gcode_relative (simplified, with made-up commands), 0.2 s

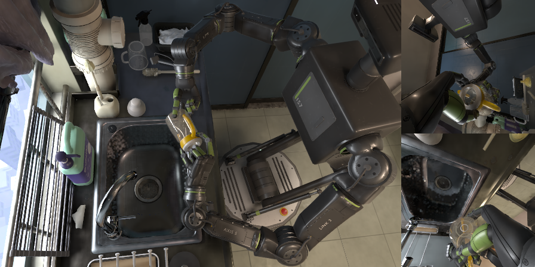R 472 -112 185, 37 92 -15, -35 -1 -94, 70, tips 14 2 126, 23 88 128, 7 86 126, -10 43 56, -22 41 51. L 456 -14 194, 22 -97 -13, 76 25 -59, 57, tips 16 -11 124, 24 -84 125, 6 -83 125, -10 -43 56, -22 -41 51. Base. Camera 604 323 1015, -20 -40 -89, -96 26 10

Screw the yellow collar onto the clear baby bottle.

T1 G91 G1 X0.0 Y0.0 Z0.0 A0.0 B0.0 C0.0 S55.3
T1 M100 (middle) -1.0 -1.3 -0.1
T2 G91 G1 X0.7 Y-0.4 Z1.0 A6.0 B-22.1 C-4.0 S42.5
